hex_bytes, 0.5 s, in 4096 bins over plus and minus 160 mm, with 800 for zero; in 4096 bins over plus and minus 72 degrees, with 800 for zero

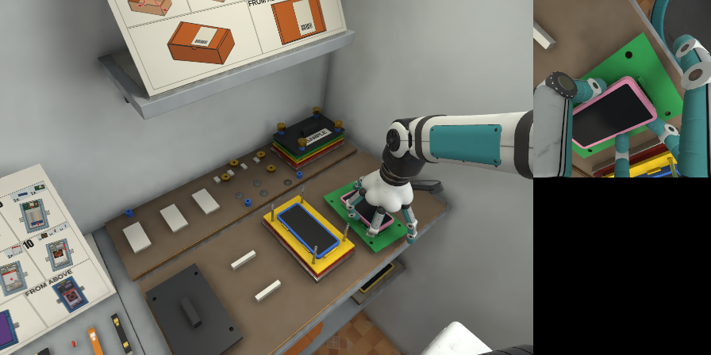R 246 595 466, -3 100 9, -85 2 -53, 63, tips 0 -42 147, 89 -29 145, 23 30 146, -22 30 146, -89 -29 145. Base. Camera 648, -1 70 71, 100 1 0

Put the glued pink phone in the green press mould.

7FC8028018008008008948007A380F8267F47F482985B80C7DD85C8067D57F37F1800800800
